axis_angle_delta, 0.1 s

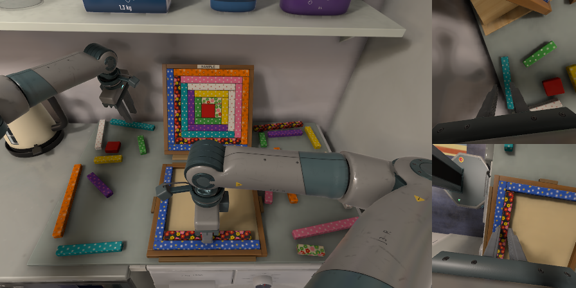R 424 -239 898, 0 0 -100, 100 1 0, 21. L 872 50 916, 26 -6 -96, -95 18 -27, 33. Base. Camera 129 -243 1492, 72 -2 -70, -1 -100 2

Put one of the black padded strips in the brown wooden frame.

right position: -0.2 0.2 -0.1; rotation: 0.48 0.87 0.08 0.1; gripper: 3.1
left position: 0.0 0.0 0.0
base: 0.0 0.0 0.0
